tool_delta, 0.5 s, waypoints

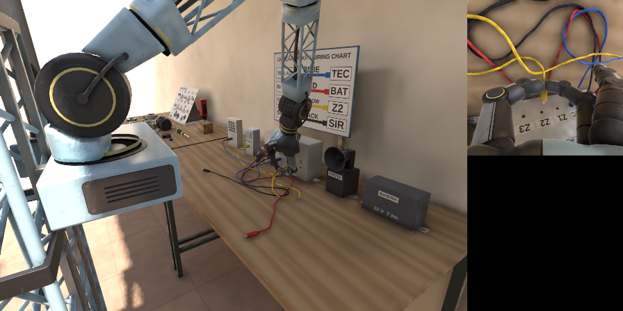R 155 407 942, -14 95 29, -51 -32 80, 0, tips 0 -12 158, 30 96 175, 0 8 161, -30 99 175. Camera 451, -2 34 94, 100 5 0

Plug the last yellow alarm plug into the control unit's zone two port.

R492498502500500500500t500508496i500497501m500486492r500495502
